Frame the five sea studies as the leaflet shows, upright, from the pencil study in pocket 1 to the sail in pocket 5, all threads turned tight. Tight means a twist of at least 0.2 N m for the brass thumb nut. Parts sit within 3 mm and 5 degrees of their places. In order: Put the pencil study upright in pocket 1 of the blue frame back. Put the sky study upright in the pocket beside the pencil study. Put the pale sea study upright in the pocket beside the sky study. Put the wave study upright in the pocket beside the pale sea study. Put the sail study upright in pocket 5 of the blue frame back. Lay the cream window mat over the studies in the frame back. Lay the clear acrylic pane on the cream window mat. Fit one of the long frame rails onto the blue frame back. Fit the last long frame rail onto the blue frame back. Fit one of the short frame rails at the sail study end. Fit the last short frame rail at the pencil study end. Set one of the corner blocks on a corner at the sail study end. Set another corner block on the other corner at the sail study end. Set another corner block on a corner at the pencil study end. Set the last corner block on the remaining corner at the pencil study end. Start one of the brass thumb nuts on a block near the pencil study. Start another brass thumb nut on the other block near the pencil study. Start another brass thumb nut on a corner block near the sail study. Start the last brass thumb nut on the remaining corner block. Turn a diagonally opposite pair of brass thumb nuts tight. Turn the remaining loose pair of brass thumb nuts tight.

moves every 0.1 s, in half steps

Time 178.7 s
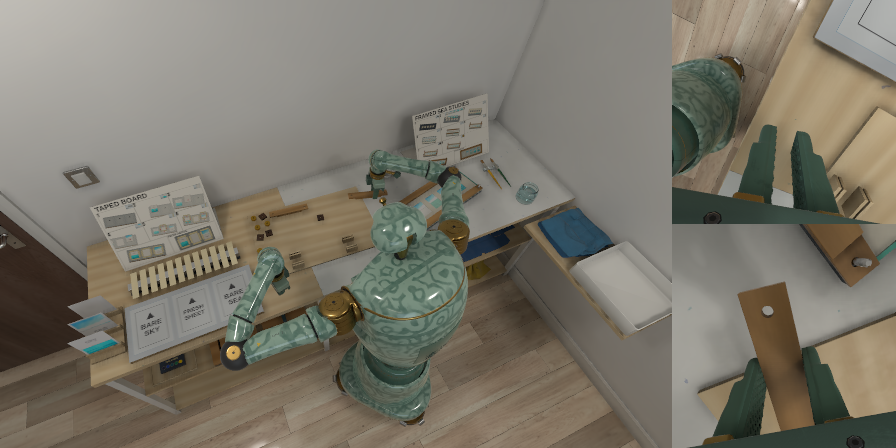C555 R542825520496600498516499401030e614777501 L448810395501600500440500580014e429770326

R609476527500524500500
R609478525499526498500
R609480527499526498500
R609482527499528498500
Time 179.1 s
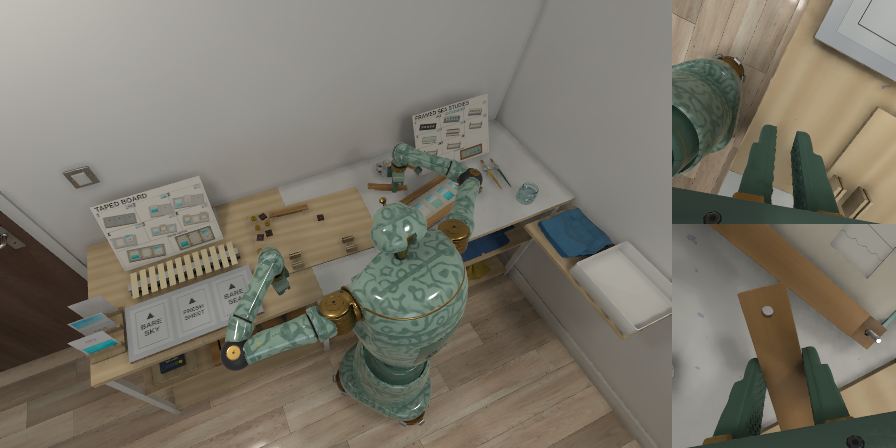C555 R567820526496600499496499400030e632773496 L448810395501600500440500580014e429770326

R612484528499528496500
R611488526499528496500
R611490526499530496500
R611494526499530498500
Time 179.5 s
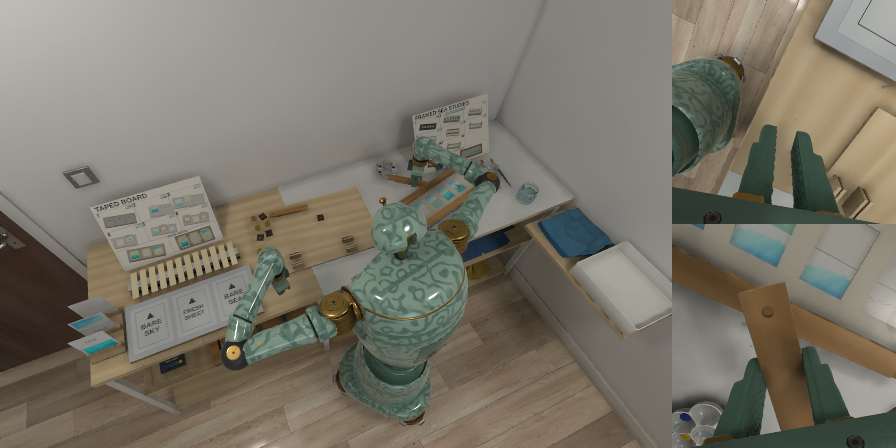C555 R591817532498600498474498403030e646770488 L448810395501600500440500580014e429770326

R611496526499530498500
R609498527499530496500
R608500530499530496500
R608504530499530498500
